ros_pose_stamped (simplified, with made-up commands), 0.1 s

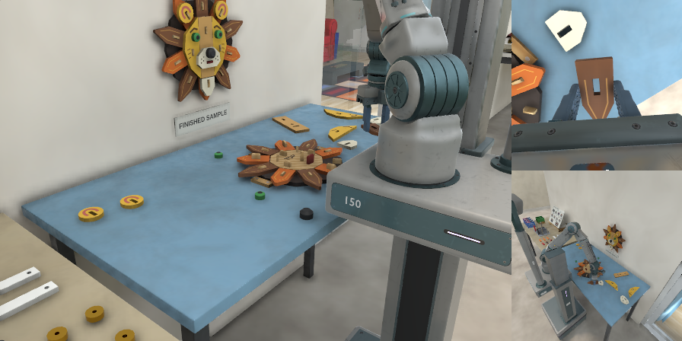R -323 -255 905, -1 -1 -100, -81 58 1, 45. Base. Camera 865 269 1302, -71 -58 -39, -63 78 -1
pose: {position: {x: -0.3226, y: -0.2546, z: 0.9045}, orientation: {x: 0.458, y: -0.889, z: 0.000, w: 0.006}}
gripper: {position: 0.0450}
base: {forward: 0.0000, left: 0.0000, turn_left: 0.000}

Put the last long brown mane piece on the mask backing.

pose: {position: {x: -0.2783, y: -0.2626, z: 0.9045}, orientation: {x: 0.605, y: -0.796, z: -0.002, w: 0.001}}
gripper: {position: 0.0350}
base: {forward: -0.0001, left: 0.0000, turn_left: -0.001}
